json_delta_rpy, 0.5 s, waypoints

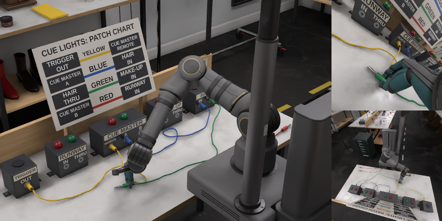R 366 268 12, -1 5 -100, 89 -45 -3, 7, tips 13 30 104, 18 51 105, 3 48 105. Base. Camera -754 1071 1120, 65 -56 -51, -65 -76 0

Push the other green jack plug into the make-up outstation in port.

{"arm": {"position": {"x": 0.4, "y": -9.8, "z": 48.9}, "rotation": {"roll": 0.0, "pitch": 0.3, "yaw": -2.2}, "grip": 0.00, "thumb": {"thumb_x": 1.7, "thumb_y": 15.6, "thumb_z": -5.7}, "index": {"index_x": -0.6, "index_y": -10.1, "index_z": -3.7}, "middle": {"middle_x": 0.3, "middle_y": -4.4, "middle_z": -2.0}}, "base": {"forward": -0.1, "left": -0.2, "turn_left": 0.0}}
